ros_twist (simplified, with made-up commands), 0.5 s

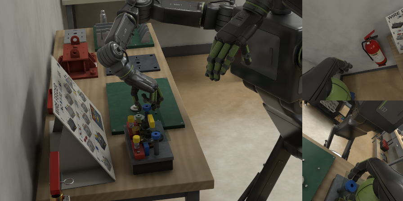R 410 -187 995, 0 0 -100, -87 49 -1, 30, tips 15 24 124, 24 69 125, 7 70 126, -10 40 66, -21 39 60. L 403 211 1278, 0 0 -100, -100 0 0, 96, tips 15 12 123, 21 -106 124, 4 -106 125, -13 -107 122, -28 -104 102. Base. Camera 1109 1028 1766, -45 -76 -47, -85 53 -4

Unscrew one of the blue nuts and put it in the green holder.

right_twist: {linear: {x: -0.004, y: 0.001, z: -0.001}, angular: {x: 0.01, y: -0.01, z: -2.04}}
right_gripper: {position: 0.030}
right_thumb: {thumb_x: 0.000, thumb_y: 0.000, thumb_z: 0.000}
right_index: {index_x: 0.000, index_y: 0.000, index_z: 0.000}
right_middle: {middle_x: 0.000, middle_y: 0.000, middle_z: 0.000}
right_ring: {ring_x: 0.000, ring_y: 0.000, ring_z: 0.000}
right_little: {little_x: 0.000, little_y: 0.000, little_z: 0.000}
left_twist: {linear: {x: -0.001, y: -0.002, z: 0.001}, angular: {x: 0.00, y: 0.00, z: 0.00}}
left_gripper: {position: 0.096}
left_thumb: {thumb_x: 0.000, thumb_y: 0.000, thumb_z: 0.000}
left_index: {index_x: 0.000, index_y: 0.000, index_z: 0.000}
left_middle: {middle_x: 0.000, middle_y: 0.000, middle_z: 0.000}
left_ring: {ring_x: 0.000, ring_y: 0.000, ring_z: 0.000}
left_little: {little_x: 0.000, little_y: 0.000, little_z: 0.000}
cmd_vel: {linear: {x: 0.000, y: 0.000}, angular: {z: 0.000}}
